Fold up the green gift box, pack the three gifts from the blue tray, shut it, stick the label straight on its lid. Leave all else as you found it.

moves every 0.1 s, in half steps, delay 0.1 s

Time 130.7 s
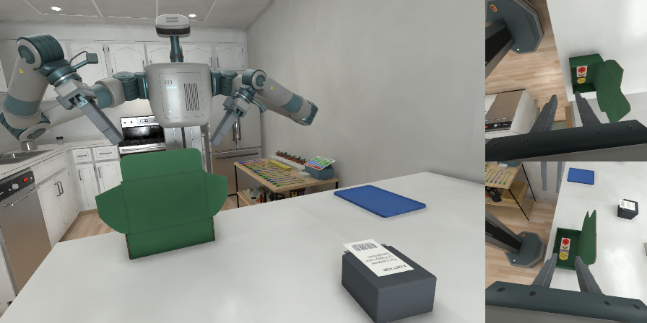C512 R411521423547587518532502405045e320504457 L470534469441579482532502405045e565514536

hold
hold
hold
hold
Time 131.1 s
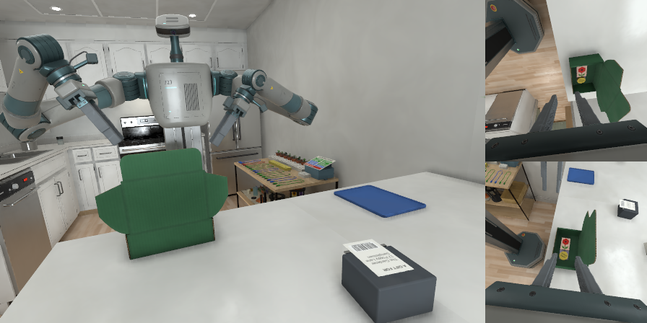C512 R411522423547587518532502405045e320504457 L470534469441579482531502405045e565514536

R510492475 L520518464
R520490447 L540538423
R530492423 L558556386
R533498415 L564560371500498500500
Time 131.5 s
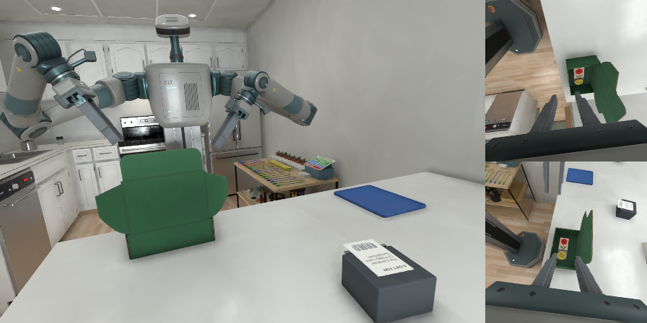C512 R412521419547586518532502405045e322503456 L473537463441579482531502405045e565514535

R533504417 L564548367
R531508427 L561532366
R530520449 L554512369
R531532472 L544502375
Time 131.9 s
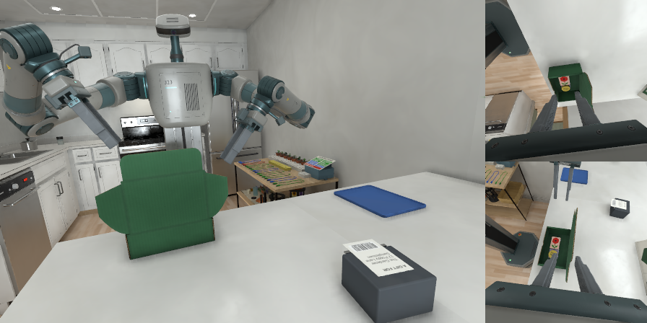C512 R417522406547586519532503405045e332500451 L482544442441579483531503405045e559516529

R529542490 L519514398
R530548503 L490534426
R528550510 L465554453
R528550514498500500500 L452564469
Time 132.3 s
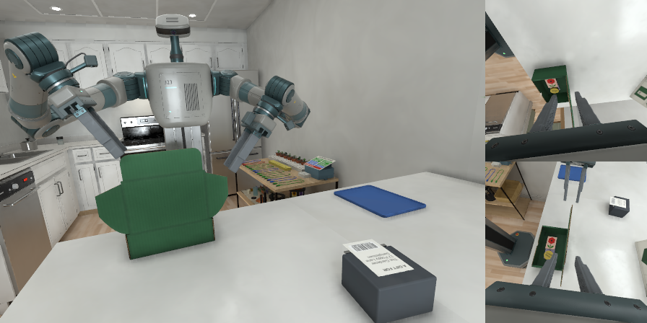C512 R421528403547586518532502405045e337502450 L485548426441579482532503405045e552514518

R527548516 L447570480
R526546514 L446568484
R520534511 L461550489
hold
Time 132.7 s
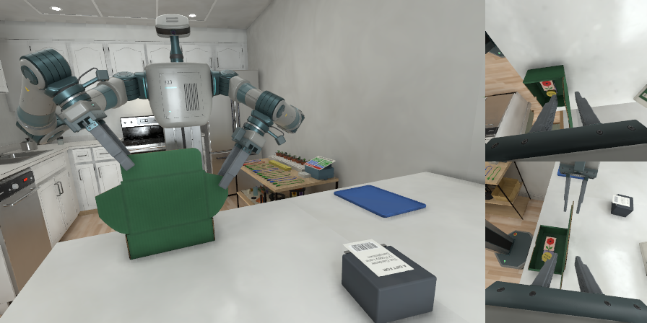C512 R425536405547587518532502405045e338507451 L477558423441579482532502405045e545518515

hold
L498502502
hold
hold
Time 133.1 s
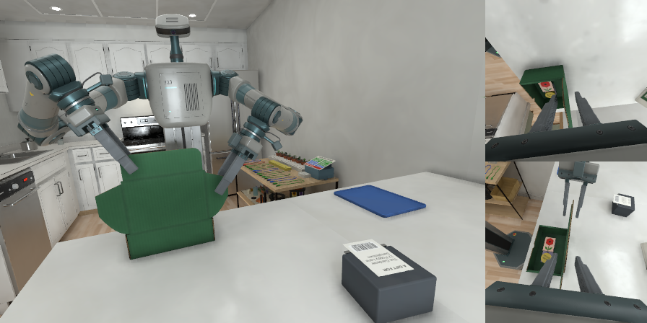C512 R426537405547587517532502405045e339508452 L475561422441579482532502405045e543520514

R499498504500500500460 L499498504500500500460
R499500506500500500460 L499498504500500500460
R501498506500500500460 L501498506500500500467
R501498506494500499500 L501498504
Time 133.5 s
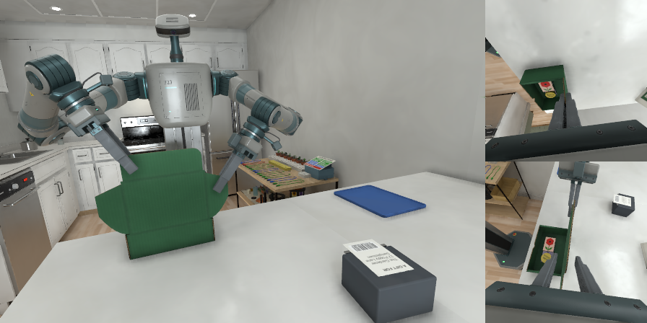C512 R426538405547587518532502405045e339508452 L475561422441579482532502405002e543520514

R498500510473500492500
R495502515447500482500
R493504521426500473476
R491504523415500469500
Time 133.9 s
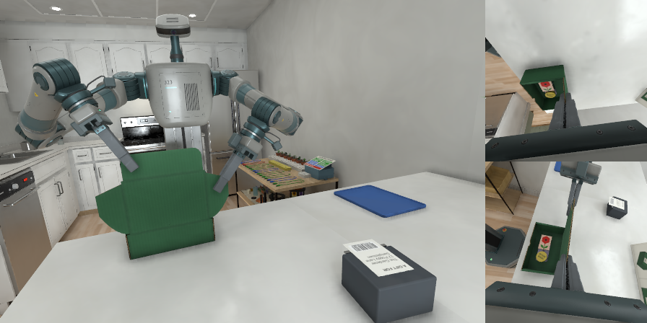C512 R426538406551586504532486406003e334511454 L475561422441579482532502405002e543520514

R493508523411500468500
R493510523409498467500
R495512521409498467500
R496514520409498467500
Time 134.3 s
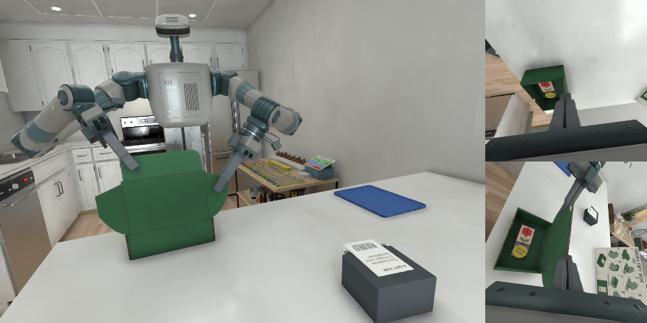C512 R425539409564569466525440424002e315521468 L475561422442579481532501405002e543521515

R496516518409498467500
R497516516409498467500
R499518514409498467500
R499518512409500467500
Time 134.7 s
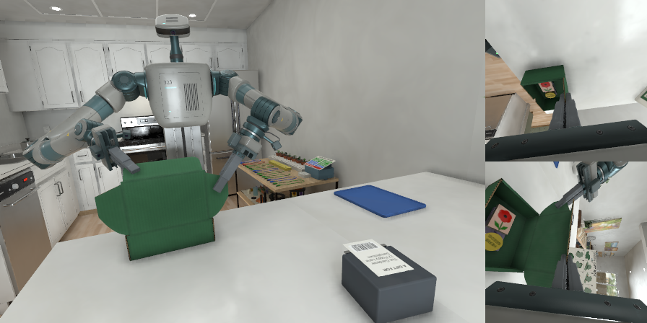C512 R424542411573534441512408462002e303535489 L475561422442579481532501405002e543520514

R500520510409500467500
R498518510416502471500
R498510510456502486500
R500498510505502503500
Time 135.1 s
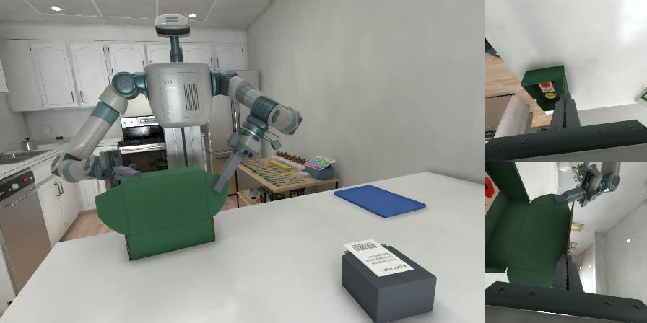C512 R424545411576493435497400507002e308554510 L475561422442580481532501405002e543520514

R501486506546500516500e459436434
R502482502567500523500
R500482500574498525500
R500482500572500524500
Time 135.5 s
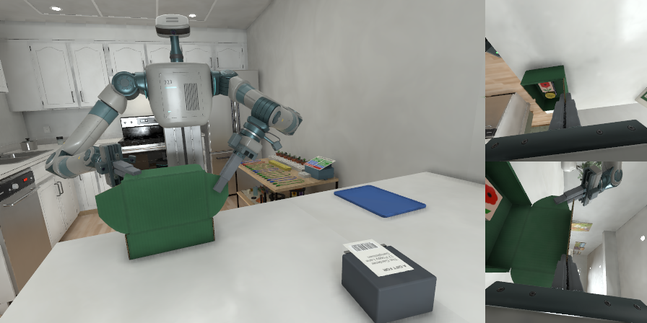C512 R424543412575513435505401487002e306550506 L475561422441579481532502405002e543521514

R499486504555500518500
hold
hold
R501498506
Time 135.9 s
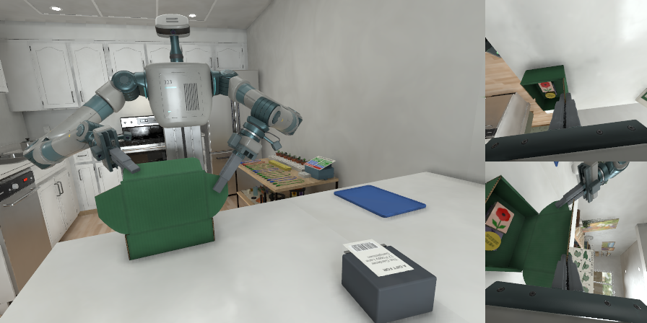C512 R424542411572538441514410459002e302536490 L475561422442579482532502405002e543520514

hold
hold
R501498504500498500540
R501498504500498500540 L502498502500500502500
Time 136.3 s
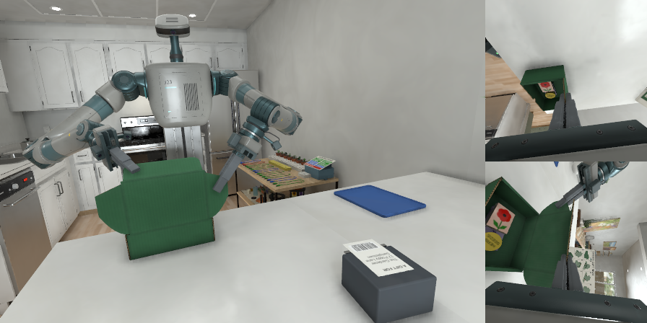C512 R424542412572538441514410458007e303535490 L475561422442579482532501405002e543520514

R502496502500498500522
R502496502
R497494505502500500500
R478476518511500505500
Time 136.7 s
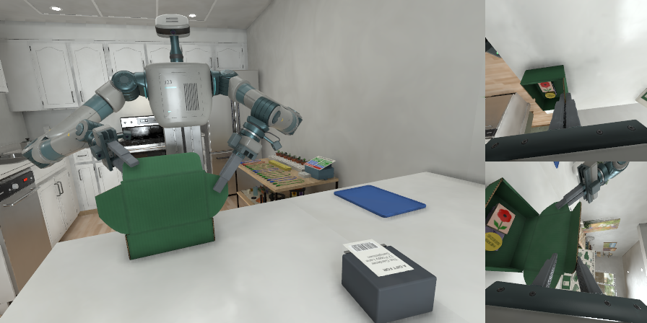C512 R424541412572538442514410458045e302534489 L475561422442579482532502405002e543520514

R455456529523500507500
R432440538536500512500
R418440537546498514500
R409460514558496517500e452382467
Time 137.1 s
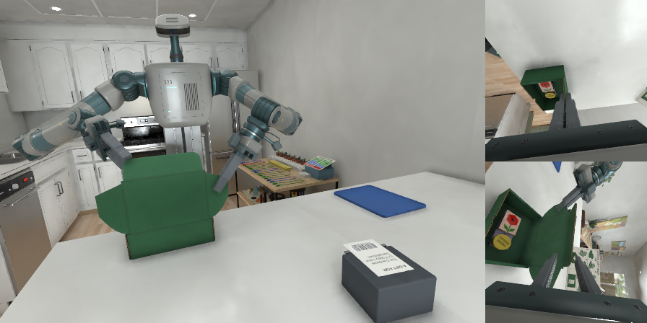C512 R418536415570547447517416448045e297527488 L475561422441579482532502405002e543520514

R401484486567496519500e473400463
R396502460578496519500e502428453
R397510448582494518500
R419518441582494516500
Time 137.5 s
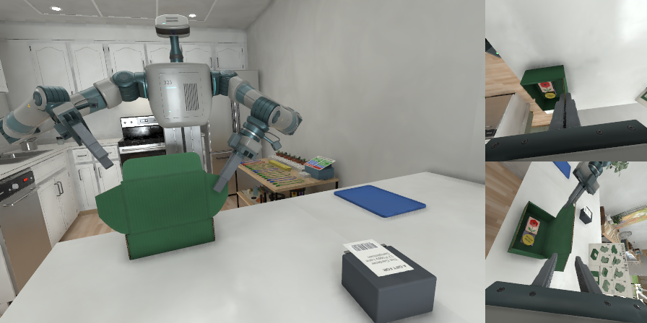C512 R402534413565569468524441423045e291510483 L475561422442579481532501405002e543521514

R450526440581492514500
R489536438577494513500
R525548436571494512500
R548558451555496510500
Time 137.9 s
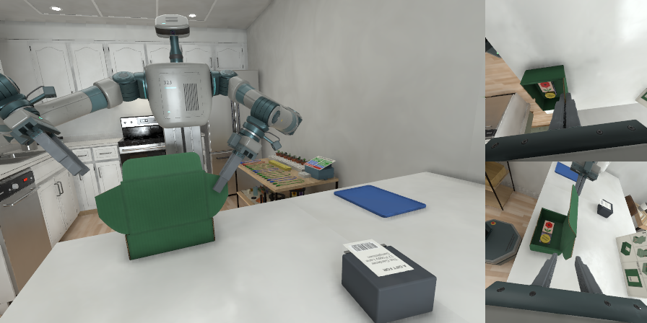C512 R393538403561579503530480407045e302507470 L475561422442579482532502405002e543520514

R559566476537496508500
R562570499519498506500
R558574515
R557574521
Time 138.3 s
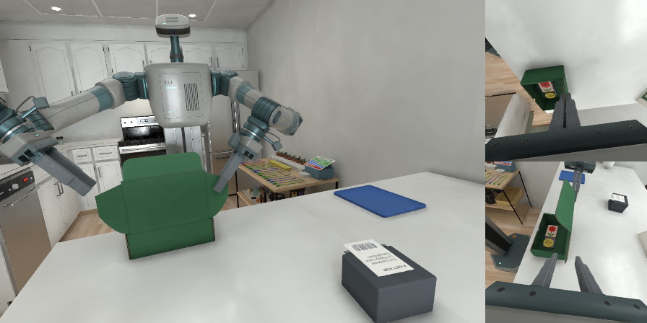C512 R402548398559578521533501405045e321509459 L475561422441579482532502405002e543520514

R556574523
R547562521
R531538515
hold
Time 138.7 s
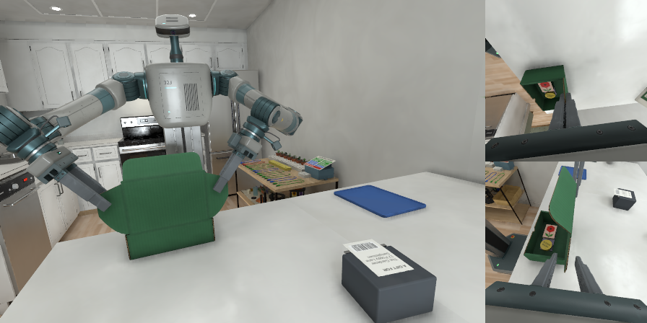C512 R410559400558579521532502405045e326515459 L475561422442579481532501405002e543521514

R507504506
hold
hold
hold
hold
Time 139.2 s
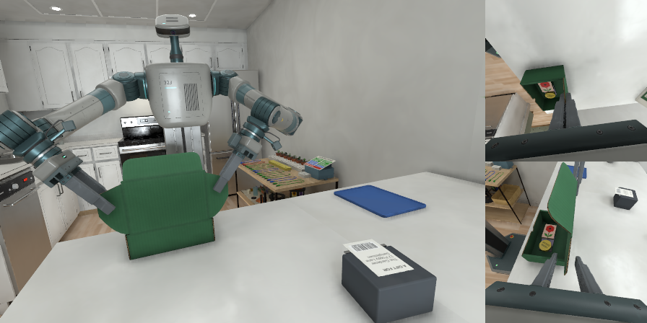C512 R411561401558579521532501405045e327516459 L475561422442579481532501405002e543521514

hold
R502496502
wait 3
R501496504500500500460
R501496504500500500460
R501496504500500500460
R502498502500500500488
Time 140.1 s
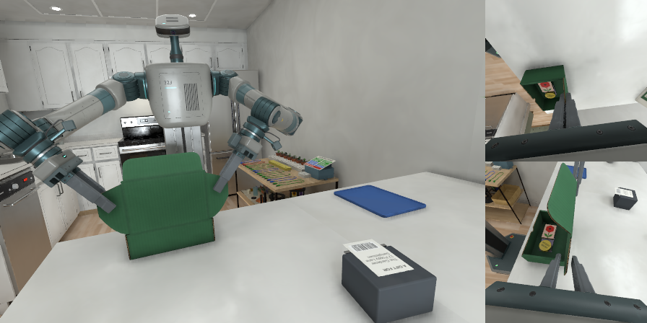C512 R411561401558579521532502405012e327516459 L475561422442579482532501405002e543521514

hold
hold
R501498504500506502500 L499498504500494502500
R500498510500530502500 L498498510500470500500
R500498516500556502500e429512542 L493498515500444500500e529520543
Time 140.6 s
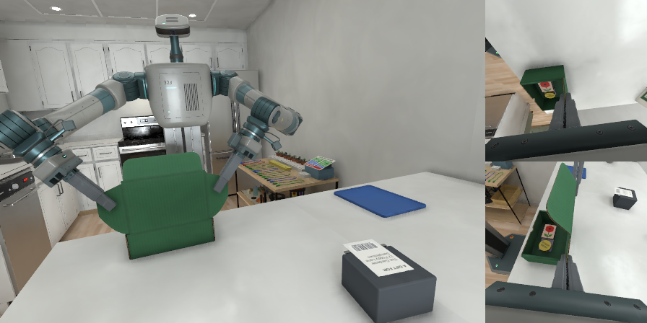C512 R411561401558579520531502405002e327516459 L475561422442579481533502406002e543521514

R499498524500576502500 L489496520500424500500
R500498529499586504500 L485498521500414500500
R502498529499590504500 L483498521500412500500
R505498526501590504500 L482498518500410500500
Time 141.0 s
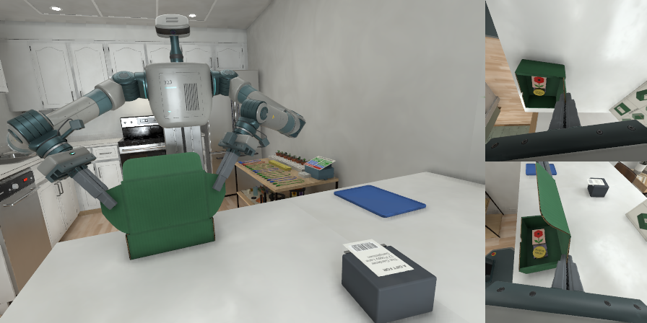C512 R411561404561579497493501400002e314519467 L473561425454579461566501425002e548524522

R509498525501590504500 L480498514500410500500
R511498523502590502500 L479498510500410500500
R514500521502588502500 L478498507500410500500
R516500520502588502500 L478498505500410500500
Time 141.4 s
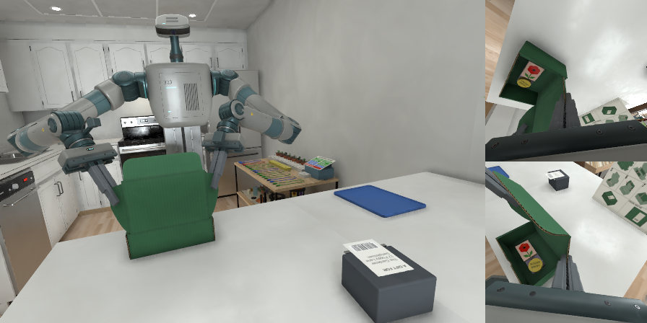C512 R411560407552579468447501415002e306521474 L471561427478580444593501464002e544531524

R519498516502588502500 L479498503500410500500
R521498515500588502500 L477498501498410500500
R521500515498590500500 L477500501496410499500
R518502520491584496500 L476502507486416497500
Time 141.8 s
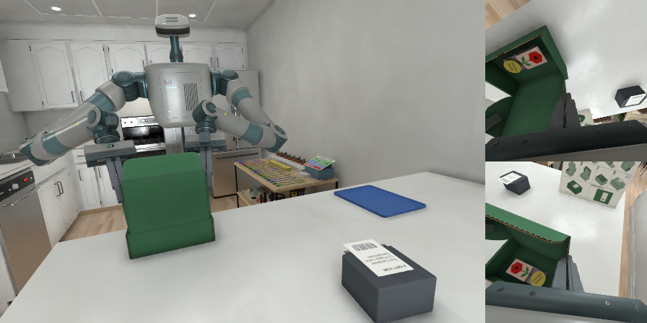C512 R414560409531579447414500449002e315529474 L468561427507580440599500512002e528538517

R510512531471564485500 L477512521465436492500
R499522543450538477500 L477520538444462485500e459556536
R488530553434514473500 L479530551429486478500e502564566
R483536556428500474500 L481536557426500473500e523560579
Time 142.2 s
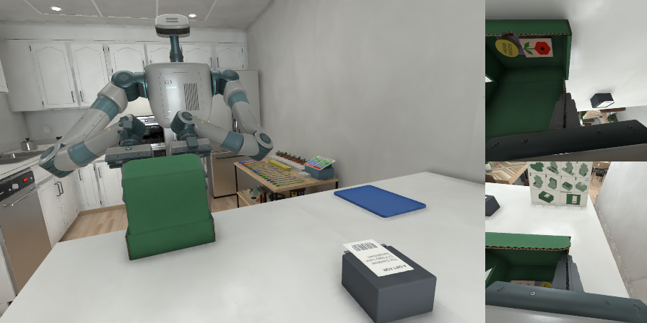C512 R415562413516566426402502481002e326541477 L464562429532566432590502544002e512545514

R480540551427488480500 L484540554429512468500e536550580
R479542547427480486500 L489542549434520465500e541538575
R485536538440480493500 L494536538448520468500
R492524529 L496524526
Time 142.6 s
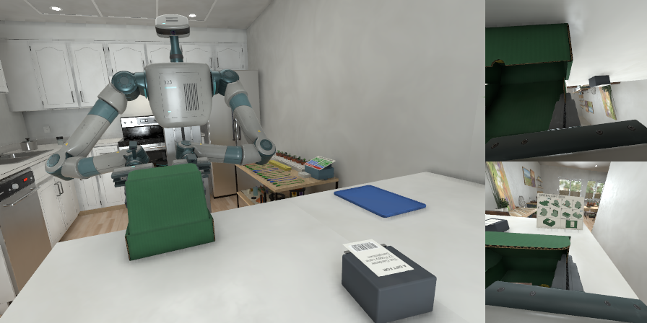C512 R412568419526531408404505474002e314551498 L462568437534531412593504537002e516553526

L498512516
hold
R503502505500498502500
hold
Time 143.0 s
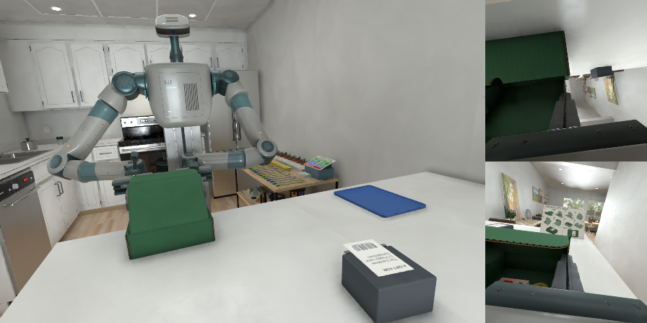C512 R411570422530519406405502470002e309552506 L462570439533520408594502534002e519555530

R503500505500498502540
R503500505500498502540
R503500503502498500540
R500500500502500500522
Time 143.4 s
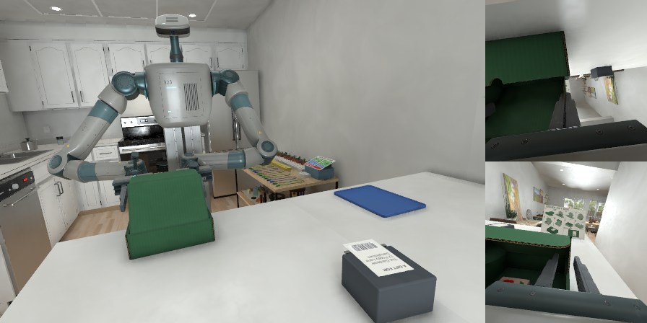C512 R411570422530519407405501469044e309552506 L462570439532520408594501533002e519555530

R500498500
L500500502500500500500
hold
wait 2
R494494519
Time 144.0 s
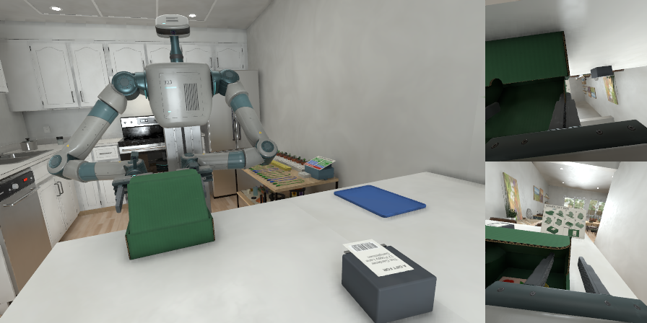C512 R411570422530520407405501469060e309552506 L462570439532520408594501533002e519555530

R487490542500498502500
R478486563
R475482574498498502500e464490531
R472482578e464490533
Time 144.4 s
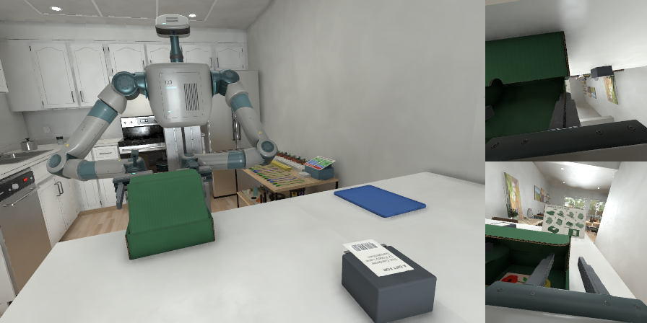C512 R409569428531520407405501469060e307552508 L462570439532520408594502533002e519555530

R472482578498498502500
R457482556499484512500e428450527
R438480523502462529500e383388511
R417480494503442544500e352324494
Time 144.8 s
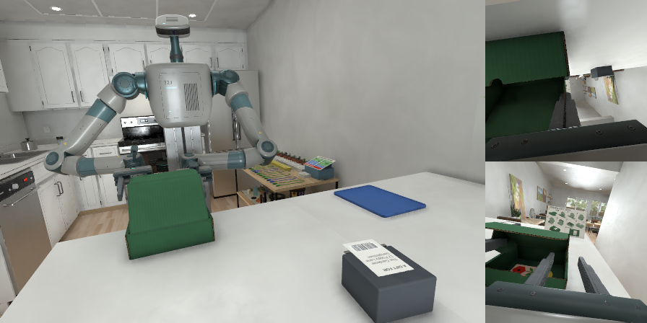C512 R404567438534521408406498465060e300549513 L462570439532520407594501533002e519555530

R408480480503430552500e349282481
R421474478504428554500e377274464
R441468481504434554500e417292451
R463460483505442552500e450324448
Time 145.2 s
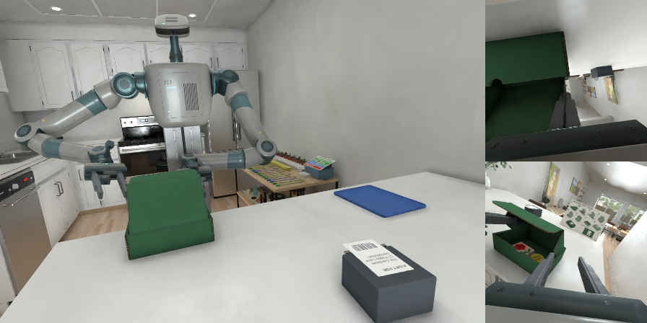C512 R391564436556535425427476435060e278521512 L461570439533520408594501533002e519555530

R487454487502452548500e476370452
R502450490502458546500e493412457
R513450495501462543500
R520448494500464545500
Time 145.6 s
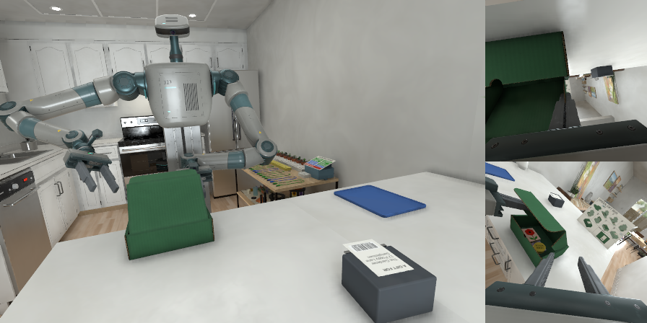C512 R389558433562552441454462420060e272498504 L461570439532520407594501533002e519555530

R526446495500462547500
R530444496501460549500e534496438
R533440497502456554500e552514423
R539432498503450562500
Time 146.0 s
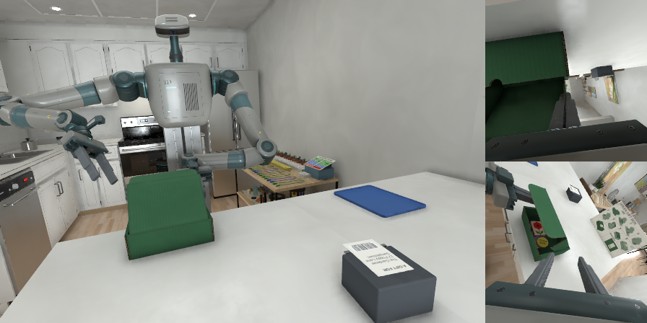C512 R392550431557566452480454413060e275493497 L461570439532520407594501533002e519555530

R556428504500448564500
R583430512497450561500
R607448524492462545500
R628472535490476528500
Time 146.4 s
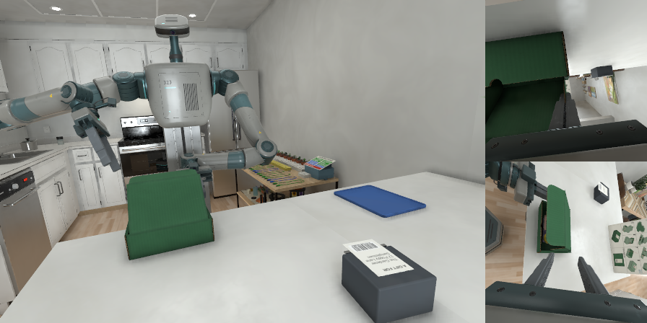C512 R400540431544583465518454413060e288497480 L461570439532520407594501533002e519555530

R638492543487490513500
R643502546485496503500
R645506549484500497500
R644508551485500495500
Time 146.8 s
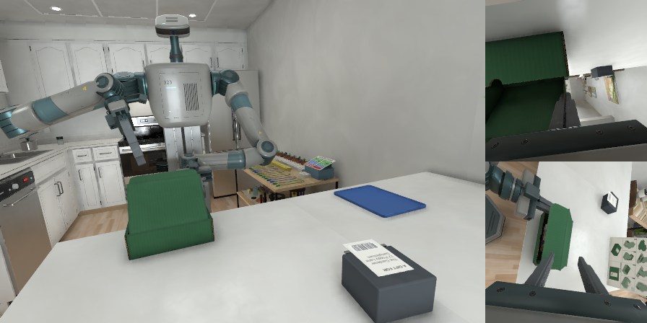C512 R421538436540584463528451418060e310504463 L461570439532520407594501533002e519555530

R635514546487500495500
R620524543487500495500
R587538532
R552548522
